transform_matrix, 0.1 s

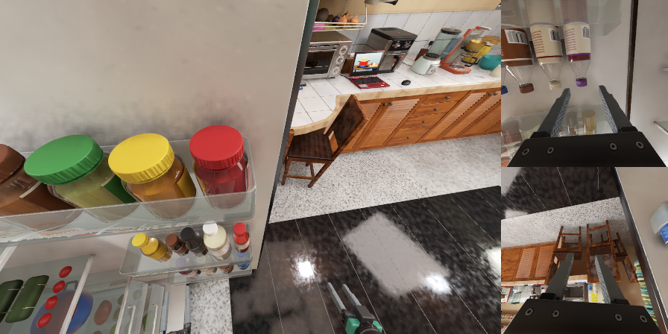R 209 -316 912, 68 -23 -70, 40 91 10, 42. L 375 205 893, 99 -9 -9, 9 100 -1, 56. Base. Camera 272 -25 1610, 59 -20 -78, -32 -95 0
right matrix: -0.611 0.403 0.681 0.209 0.348 0.910 -0.226 -0.316 -0.711 0.099 -0.696 0.912; gripper: 0.042
left matrix: -0.087 0.092 0.992 0.375 0.002 0.996 -0.092 0.205 -0.996 -0.006 -0.087 0.893; gripper: 0.056
base: 0.000 0.000 0.000

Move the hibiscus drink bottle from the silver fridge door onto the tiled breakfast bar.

right matrix: -0.611 0.403 0.681 0.210 0.348 0.910 -0.226 -0.316 -0.711 0.099 -0.696 0.912
left matrix: -0.051 0.170 0.984 0.390 0.004 0.985 -0.170 0.202 -0.999 -0.004 -0.051 0.896
